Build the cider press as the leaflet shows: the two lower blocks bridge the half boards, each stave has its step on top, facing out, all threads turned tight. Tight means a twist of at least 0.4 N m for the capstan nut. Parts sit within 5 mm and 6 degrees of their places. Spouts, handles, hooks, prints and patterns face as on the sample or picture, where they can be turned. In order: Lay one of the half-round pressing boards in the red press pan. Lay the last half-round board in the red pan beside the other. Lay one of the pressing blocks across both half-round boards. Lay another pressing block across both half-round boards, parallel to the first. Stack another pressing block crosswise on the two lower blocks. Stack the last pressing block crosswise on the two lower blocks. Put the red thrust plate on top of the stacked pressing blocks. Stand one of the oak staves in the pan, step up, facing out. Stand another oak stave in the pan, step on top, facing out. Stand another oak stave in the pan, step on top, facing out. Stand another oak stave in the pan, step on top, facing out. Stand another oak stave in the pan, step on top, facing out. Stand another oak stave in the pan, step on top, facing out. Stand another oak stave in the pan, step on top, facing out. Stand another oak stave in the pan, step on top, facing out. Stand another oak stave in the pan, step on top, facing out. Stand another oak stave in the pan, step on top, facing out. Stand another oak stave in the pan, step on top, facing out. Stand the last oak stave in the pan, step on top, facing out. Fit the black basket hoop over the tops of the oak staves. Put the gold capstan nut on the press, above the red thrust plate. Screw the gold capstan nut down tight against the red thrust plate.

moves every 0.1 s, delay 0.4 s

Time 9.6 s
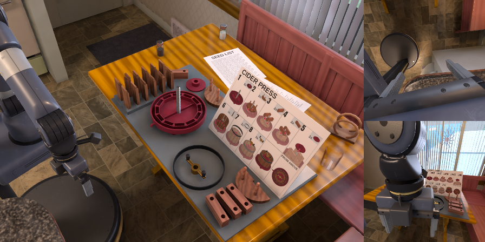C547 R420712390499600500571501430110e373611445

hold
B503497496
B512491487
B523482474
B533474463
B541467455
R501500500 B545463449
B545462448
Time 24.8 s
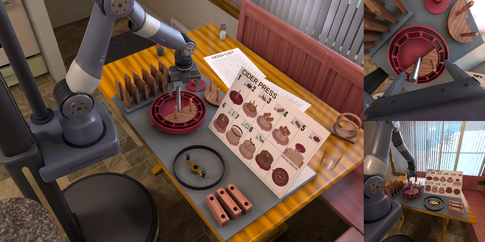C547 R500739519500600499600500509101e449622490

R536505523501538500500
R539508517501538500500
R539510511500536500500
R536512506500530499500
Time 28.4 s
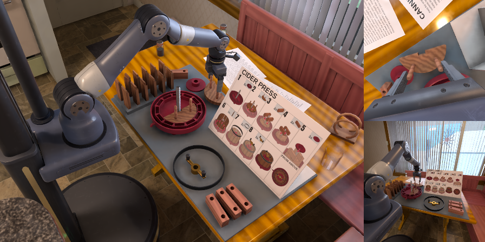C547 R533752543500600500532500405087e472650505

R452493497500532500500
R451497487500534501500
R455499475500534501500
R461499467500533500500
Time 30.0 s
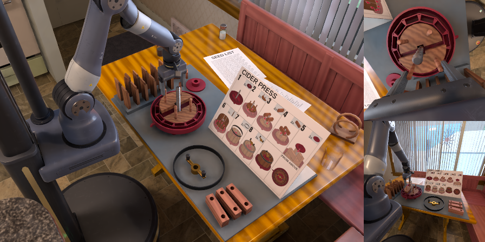C547 R487743522500600499417499445087e444619491

R501504497
R500505498
R500505499
R500505499
R500505499
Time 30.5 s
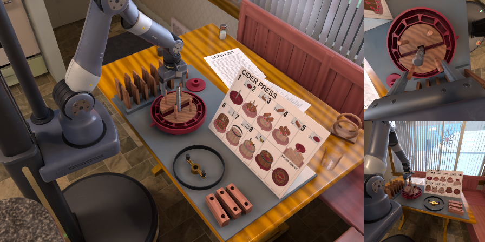C547 R488744522500600499417499444087e444620491

R499504499
R499504499
R500505499
R500505499
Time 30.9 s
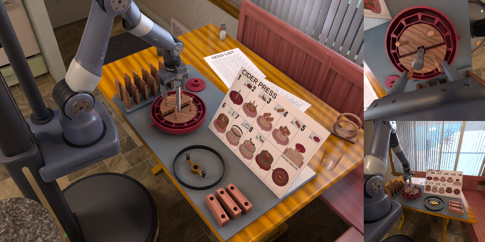C547 R488746522500600499417499444087e446621492

R500505499
R499504499
hold
R500500499
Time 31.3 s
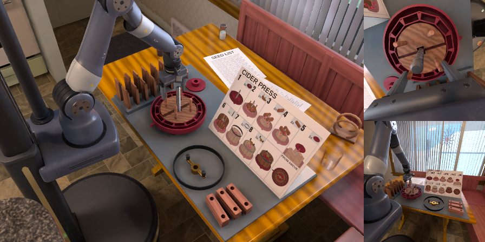C547 R488749521500600499417499444087e447622493

hold
hold
R499500499500500500514
hold
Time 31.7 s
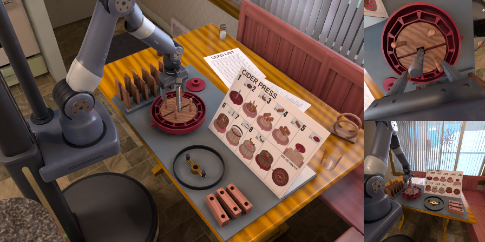C547 R488750521500600499417499444087e448623494

hold
hold
hold
hold
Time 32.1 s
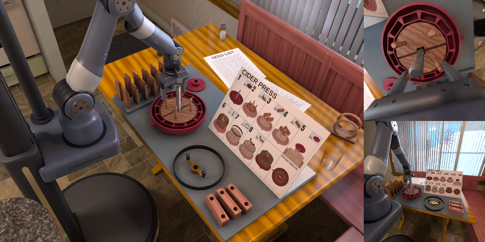C547 R488750521500600499417499444092e448623494

R500492499
R500485500501499500500
R500481505501498500500
R502481511500496500500
R505487523500491500500
R508495534500485500500
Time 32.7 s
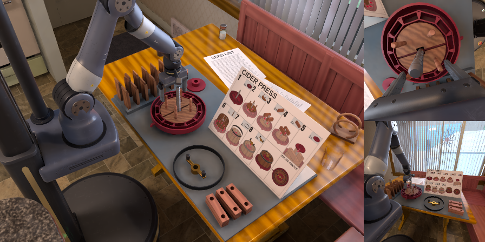C547 R488749521500600499417499444101e448622493

R509500544500479500500
R511502551500476500500
R511504553500475500500
R511507552501475500500
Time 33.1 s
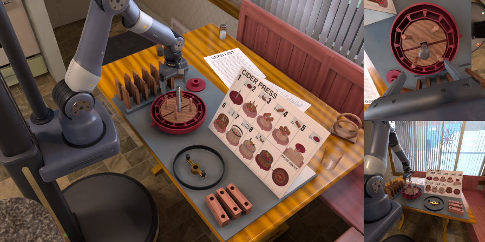C547 R489742527500600500421500438101e444621493

R510510551501475500500
R510513549501475500500
R509518547501475500500
R508522542500477500500
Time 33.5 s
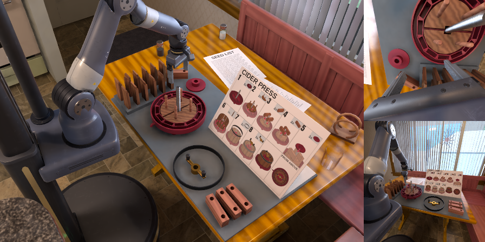C547 R494743548500600499447499416101e448629505

R507525533500482500500
R505526523501487500500
R502521512501493499500
R500514504501497499500
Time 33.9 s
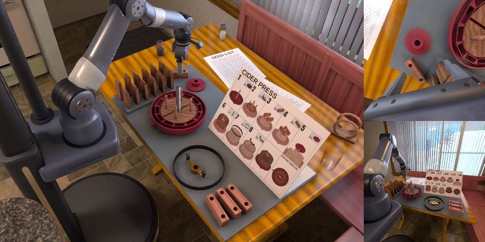C547 R499749570499600499482499402101e453643518

R500506500
hold
R500499499
hold
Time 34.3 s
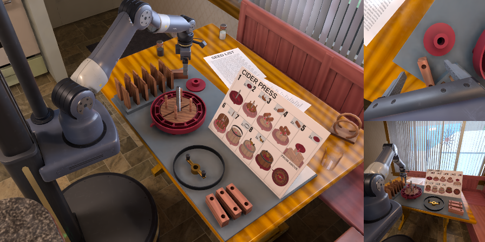C547 R501760581500600499503499400101e456656526

R500500499500500500460
R500506499500501500460
R500512499500501500460
R500515499500500500460
R500516498501500500465
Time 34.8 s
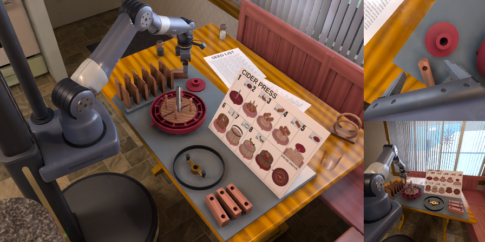C547 R501762582500600499504499400101e457657527

R499512498
R499507499
hold
hold
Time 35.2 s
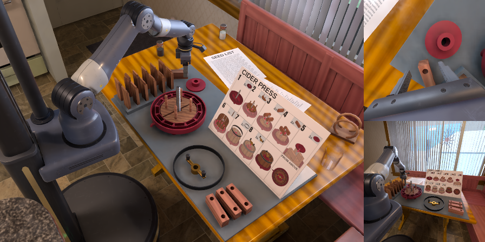C547 R501767582500600499503499400068e458660528

hold
hold
R500499498500500500475
hold
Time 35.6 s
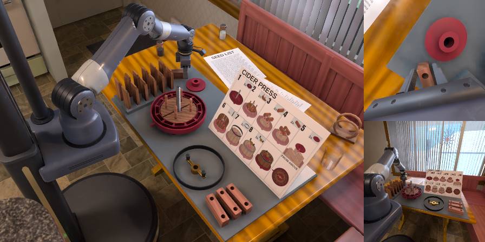C547 R501771582500600500503500400042e458662529

hold
hold
hold
hold
hold
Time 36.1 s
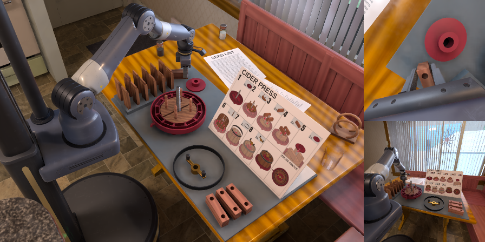C547 R501771582500600500503500400032e458662529

hold
R500491499
R500482499499501500500
R501470497499503500500
R503462494500507500500
R507459485501512500500
R510463475500516500500
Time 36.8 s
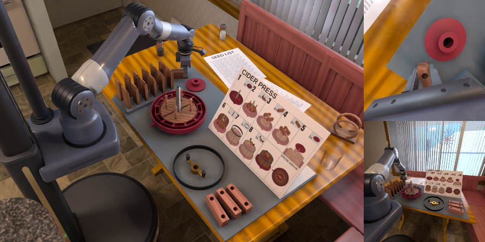C547 R501770582500600500503500400027e458662528

R514466465500519500500
R515469458500521501500
R514474452500521501500
R511479450499521500500
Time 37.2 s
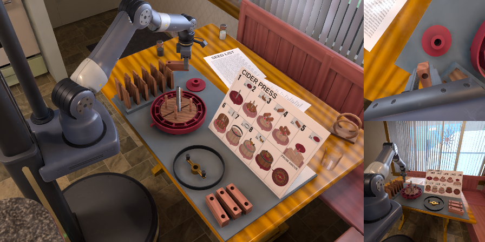C547 R503755579500600499493499400027e456652524

R508483448499521500500
R506485446500522500500
R503489445500521500500
R499492445500521500500
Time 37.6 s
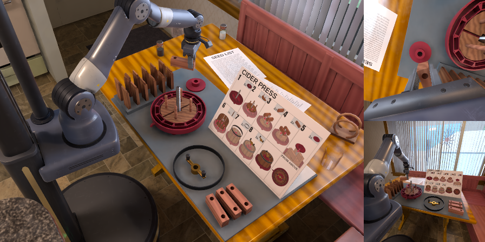C547 R509742561499600500463499407027e457640512

R495494446500520500500
R493497449499518500500
R491502454499512500500
R491506463500506500500
